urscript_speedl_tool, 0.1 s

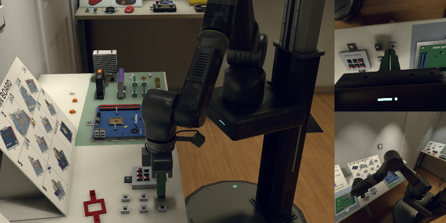R -13 646 813, 0 100 0, 6 0 -100, 3. Base. Camera 705, 0 47 88, 100 0 0

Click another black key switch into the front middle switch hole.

speedl(in_tool([-0.062, -0.210, -0.046, 0.00, 0.00, 0.00]), a=5)
rq_move(255)
set_base([0.000, 0.000, 0.00])
